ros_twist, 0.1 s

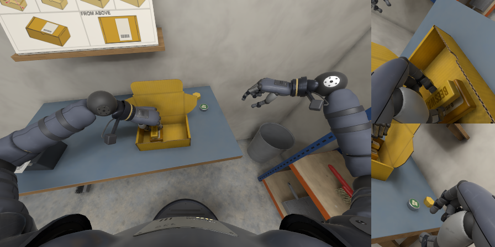R 524 -268 994, 20 37 -91, 42 80 42, 21, tips 15 22 124, 16 72 126, 6 44 75, -10 40 66, -21 39 60. L 440 132 914, 26 0 -97, -11 99 -3, 13, tips 15 -26 124, 15 -64 126, 7 -45 63, -10 -43 56, -22 -41 51. Base. Head 0 52. Camera 125 0 1353, 62 0 -79, 0 -100 0

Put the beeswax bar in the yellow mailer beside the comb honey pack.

right_twist: {linear: {x: 0.000, y: 0.000, z: 0.000}, angular: {x: 0.00, y: 0.00, z: 0.00}}
right_gripper: {position: 0.022}
right_thumb: {thumb_x: 0.000, thumb_y: 0.000, thumb_z: 0.000}
right_index: {index_x: 0.000, index_y: 0.000, index_z: 0.000}
right_middle: {middle_x: 0.000, middle_y: 0.000, middle_z: 0.000}
right_ring: {ring_x: 0.000, ring_y: 0.000, ring_z: 0.000}
right_little: {little_x: 0.000, little_y: 0.000, little_z: 0.000}
left_twist: {linear: {x: -0.002, y: -0.004, z: -0.053}, angular: {x: 0.00, y: 0.00, z: 0.00}}
left_gripper: {position: 0.000}
left_thumb: {thumb_x: 0.000, thumb_y: 0.000, thumb_z: 0.000}
left_index: {index_x: 0.000, index_y: 0.000, index_z: 0.000}
left_middle: {middle_x: 0.000, middle_y: 0.000, middle_z: 0.000}
left_ring: {ring_x: 0.000, ring_y: 0.000, ring_z: 0.000}
left_little: {little_x: 0.000, little_y: 0.000, little_z: 0.000}
cmd_vel: {linear: {x: 0.000, y: 0.000}, angular: {z: 0.00}}
head: {pan: 0.00, tilt: 0.00}
